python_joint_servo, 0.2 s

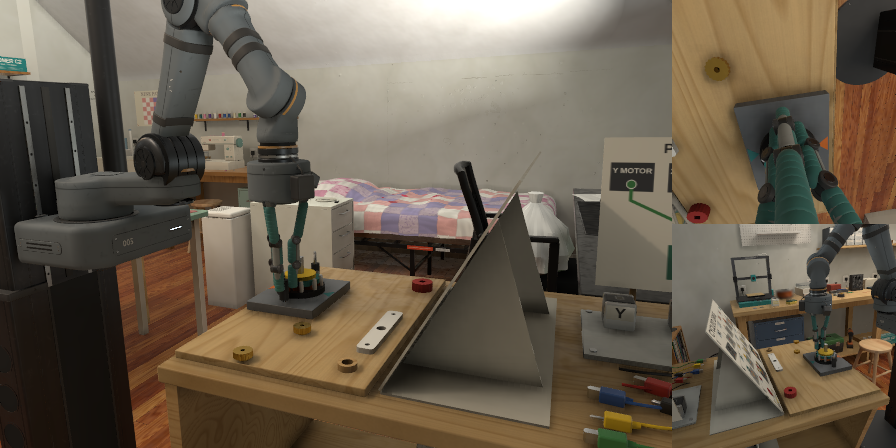R joints -18 30 15 128 -12 44 32, 479 -9 67, -1 0 -100, -82 -57 1, 15. Torso joints 729. Base. Camera 891 -716 330, -40 90 -20, 92 40 -2
arm.servo_j([-0.316, 0.524, 0.255, 2.227, -0.205, 0.772, 0.555])
arm.gripper.move(0.015)
torso.move(0.729)
base.move(0.000, 0.000, 0.000)

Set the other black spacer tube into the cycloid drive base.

arm.servo_j([-0.318, 0.528, 0.267, 2.237, -0.198, 0.745, 0.562])
arm.gripper.move(0.011)
